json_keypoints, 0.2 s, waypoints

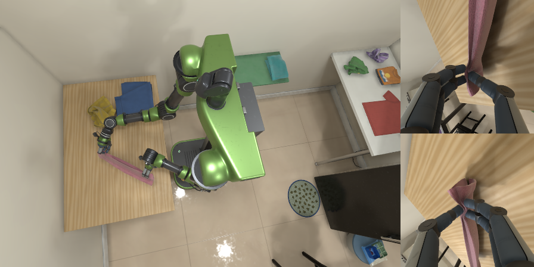R 649 -82 108, 27 35 -90, -56 -70 -44, 0, tips 0 -14 144, 12 2 144, -12 2 144. L 397 119 106, 40 51 -76, -47 -59 -65, 1, tips 0 10 143, 12 -10 146, -12 -6 147. Base. Camera 204 294 1524, -14 -27 -95, -98 18 9
{"right": {"points": [616.5, -123.6, 215.2, 654.9, -74.7, 112.1, 643.8, -88.8, 103.2], "thumb": [0.0, -13.8, 144.1], "index": [11.5, 2.4, 144.5], "middle": [-11.5, 2.3, 144.4]}, "left": {"points": [349.0, 57.5, 197.2, 392.1, 112.8, 99.3, 402.0, 125.3, 113.0], "thumb": [0.0, 9.8, 142.7], "index": [11.5, -10.1, 145.8], "middle": [-11.5, -6.5, 146.6]}, "base": [0.0, 0.0, 0.000]}

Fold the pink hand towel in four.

{"right": {"points": [596.7, -149.6, 194.7, 639.3, -94.9, 96.2, 628.5, -108.4, 86.1], "thumb": [0.0, 15.3, 127.6], "index": [11.5, -17.6, 133.4], "middle": [-11.5, -18.1, 133.5]}, "left": {"points": [330.7, 34.6, 177.7, 377.3, 94.3, 84.1, 386.3, 105.6, 97.9], "thumb": [0.0, -16.1, 127.5], "index": [11.5, 13.2, 133.6], "middle": [-11.5, 18.3, 132.6]}, "base": [0.0, 0.1, 0.000]}
